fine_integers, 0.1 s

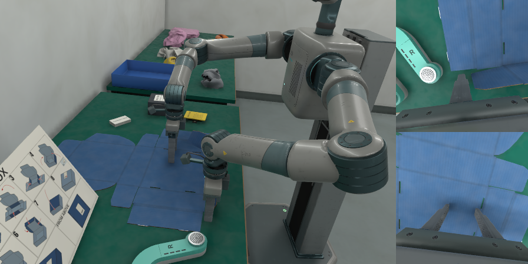R 576 82 25, 0 -1 -100, -6 -100 1, 80. L 450 438 35, 0 0 -100, -11 -99 0, 0. Base. Camera 549 1133 715, -6 -87 -48, -100 2 8
57641,8210,2474,31327,-946,-42,8013,44969,43828,3526,31359,-1691,79,0,0,0,0

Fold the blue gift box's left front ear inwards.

57806,8171,779,31315,-1593,88,8013,39170,42303,3271,31372,-1676,1,0,7,-8,-3
